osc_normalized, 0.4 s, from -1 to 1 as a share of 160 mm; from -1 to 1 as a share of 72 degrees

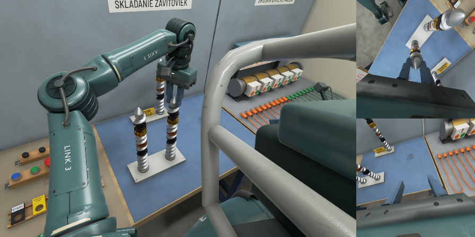R 450 -293 252, 71 29 -64, 38 -92 0, 62. L 502 72 297, -1 2 -100, 65 76 1, 24. Base. Camera 3 147 651, 75 -14 -64, -13 -99 7

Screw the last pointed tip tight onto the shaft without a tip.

[0.000, 0.000, 0.000, 0.000, 0.000, 0.000, -0.13, 0.000, -0.002, -0.001, -0.004, 0.001, -0.012, 0.32, 0.000, 0.000, 0.000]
